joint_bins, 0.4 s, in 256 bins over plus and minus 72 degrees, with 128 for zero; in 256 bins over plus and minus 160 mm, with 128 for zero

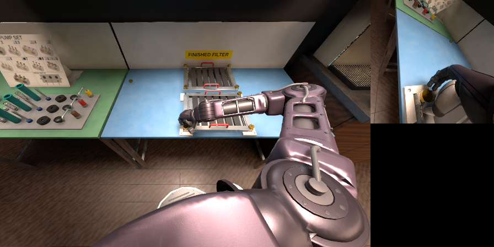R joints 73 60 -102 124 34 -49 59, 437 -145 54, 0 0 -100, 90 44 0, 32, tips 13 17 104, 20 61 105, 5 62 105, -8 34 54, -18 33 49. Torso joints 664. Base. Head -20 56. Camera 118 -27 574, 53 -19 -83, -34 -94 0

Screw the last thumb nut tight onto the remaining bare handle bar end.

131 129 129 130 133 126 126 101 128 128 128 128 128 128 128 128 128 128 128 129 128 128 128 128 128 128 128 128 128
